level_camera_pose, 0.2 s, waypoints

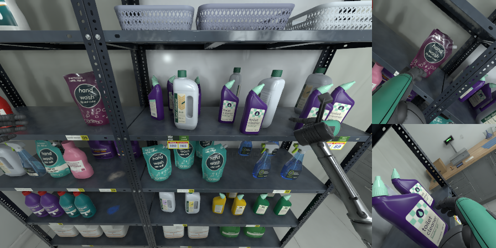R 506 222 455, 25 25 94, 97 1 -26, 96, tips 15 -17 120, 21 111 121, 4 112 123, -13 112 119, -28 109 99. L -389 147 244, 80 26 54, 56 0 -83, 96, tips 15 36 106, 21 -130 107, 4 -131 108, -13 -131 105, -30 -123 86. Base. Camera 299, 0 46 89, 100 0 0
R627556364525525594597501474096t500500500i500500500m500500500r500500500l500500500 L403537311580526554556500417096t500500500i500500500m500500500r500500500l500500500 B500500500

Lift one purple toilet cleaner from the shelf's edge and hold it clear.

Ri500501500r500499500l500501499 Lt499500500i500500501r500500501l499498498
